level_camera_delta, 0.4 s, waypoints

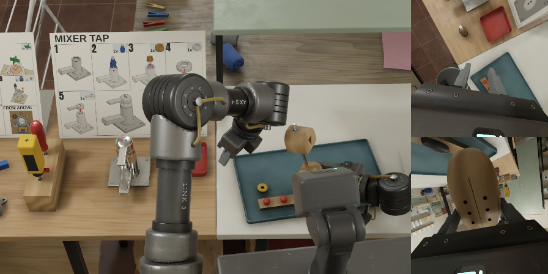R 212 1251 942, -83 32 45, -48 -1 -88, 84. L 26 1213 992, -28 95 15, 63 6 78, 40. Base. Camera 1409, -2 76 65, 100 3 0

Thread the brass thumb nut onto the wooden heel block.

R540481526519502532490 L561595514481521472500 B500500500
